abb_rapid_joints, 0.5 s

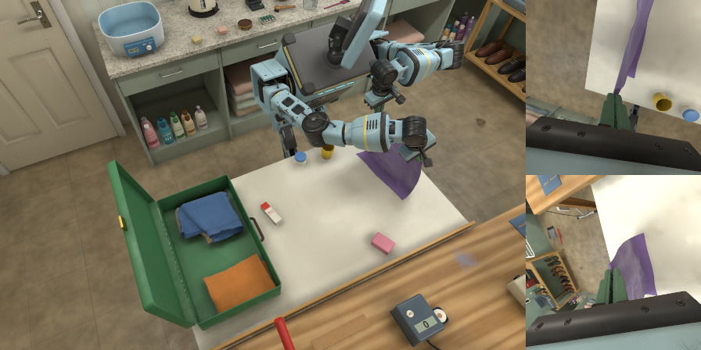R joints 132 1 -72 49 -78 89 -128, 617 65 231, 0 45 -89, 0 -89 -45, 3. L joints 150 21 -84 112 -60 104 94, 371 70 233, 0 17 -99, 1 -99 -17, 1. Torso joints 319. Base. Camera 1108 -740 1240, -54 23 -81, 43 90 -3
T_ROB_R: MoveAbsJ [132.3,0.8,-72.0,49.5,-77.6,89.1,-127.7], vmax, fine, tool0;
T_ROB_R: g_MoveTo 2.8;
T_ROB_L: MoveAbsJ [149.6,20.8,-83.9,111.9,-60.2,103.9,94.4], vmax, fine, tool0;
T_ROB_L: g_MoveTo 1.4;
Set_torso [318.7];
Set_base [0.0,0.0,0.0];

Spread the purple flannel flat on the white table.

T_ROB_R: MoveAbsJ [126.2,-0.8,-72.1,51.6,-79.3,80.3,-127.1], vmax, fine, tool0;
T_ROB_R: g_MoveTo 5.6;
T_ROB_L: MoveAbsJ [146.1,25.0,-88.7,119.1,-64.8,104.5,94.9], vmax, fine, tool0;
T_ROB_L: g_MoveTo 0.0;
Set_base [0.1,0.1,0.0];
